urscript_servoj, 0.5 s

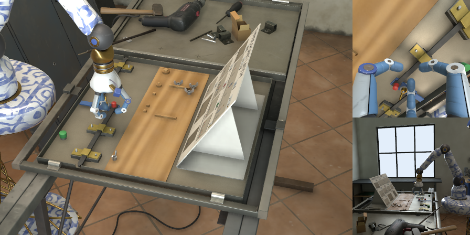R joints -21 19 -27 119 6 39 158, 461 -36 951, 7 -9 -99, -97 -24 -5, 36, tips 0 -26 133, 22 13 132, -22 12 132. Torso joints 542. Base. Camera 1014 -1362 2024, -20 77 -61, 97 26 1
servoj([-0.3725, 0.3359, -0.4719, 2.0855, 0.1111, 0.6809, 2.7499])
rq_move(191)
set_thumb([0.000, -0.026, 0.133])
set_index([0.022, 0.013, 0.132])
set_middle([-0.022, 0.012, 0.132])
set_torso([0.542])
set_base([0.000, 0.000, 0.0000])

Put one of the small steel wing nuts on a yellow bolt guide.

servoj([-0.3354, 0.4892, -0.1887, 1.7918, 0.1065, 0.8111, 2.1446])
set_thumb([0.000, -0.027, 0.133])
set_index([0.022, 0.012, 0.132])
set_base([0.000, 0.000, -0.0001])
